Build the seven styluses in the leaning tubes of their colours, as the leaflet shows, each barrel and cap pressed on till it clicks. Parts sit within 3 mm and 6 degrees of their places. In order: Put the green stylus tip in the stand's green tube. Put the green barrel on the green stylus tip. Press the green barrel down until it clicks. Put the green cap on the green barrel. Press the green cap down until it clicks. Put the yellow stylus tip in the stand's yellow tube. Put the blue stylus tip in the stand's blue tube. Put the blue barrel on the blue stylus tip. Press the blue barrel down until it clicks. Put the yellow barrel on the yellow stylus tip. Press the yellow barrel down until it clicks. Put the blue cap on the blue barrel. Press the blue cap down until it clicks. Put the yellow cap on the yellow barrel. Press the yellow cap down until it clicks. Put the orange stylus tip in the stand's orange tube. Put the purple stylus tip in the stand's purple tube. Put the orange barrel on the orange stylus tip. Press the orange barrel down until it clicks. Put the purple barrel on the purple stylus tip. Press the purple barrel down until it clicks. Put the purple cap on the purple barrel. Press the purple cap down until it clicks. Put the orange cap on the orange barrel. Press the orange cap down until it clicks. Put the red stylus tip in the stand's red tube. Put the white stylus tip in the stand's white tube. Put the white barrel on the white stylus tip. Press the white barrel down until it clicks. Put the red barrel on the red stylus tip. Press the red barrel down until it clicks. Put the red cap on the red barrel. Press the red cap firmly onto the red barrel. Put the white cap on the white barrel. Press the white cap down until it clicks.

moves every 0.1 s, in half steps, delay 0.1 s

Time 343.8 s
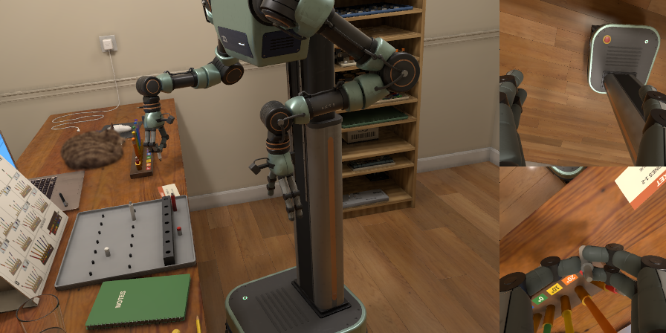C523 R403647638501599487462488408000t500491628i512508630m488507630e469589690 L506646525500600500462500592126t500575645i512426647m488426647e582570542

hold
hold
hold
hold
R496496511501504496500
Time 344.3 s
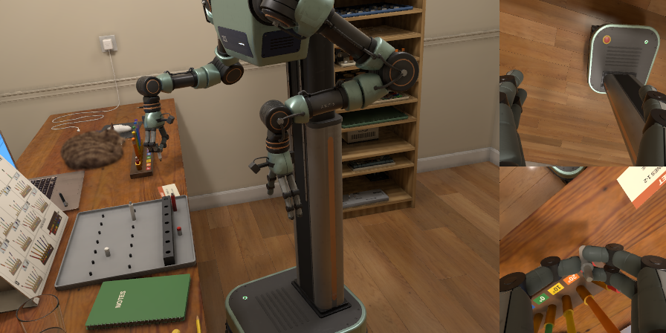C523 R403647639501599487462488408000t500491628i512508630m488507630e469589690 L506646526500600500462500592126t500575645i512426647m488426647e582570542

R492492527500508490500
R487472542500514484500
R483452551501520479500
R481442558502522475500
R479442560504524472500
